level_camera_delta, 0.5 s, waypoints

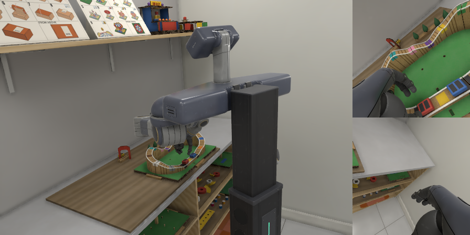R 413 552 1529, 0 100 0, -3 0 100, 96, tips 15 -12 123, 21 106 124, 4 106 125, -13 107 122, -28 104 102. L -3 614 1413, -1 100 1, 86 2 -52, 36, tips 14 -22 124, 24 -72 126, 6 -72 125, -10 -41 64, -22 -39 58. Base. Camera 725, -2 28 96, 100 8 0

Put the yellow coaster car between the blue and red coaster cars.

R500500500 L500456500500500500501t500500500i500500500m500500500r500501502l500500502 B500500500
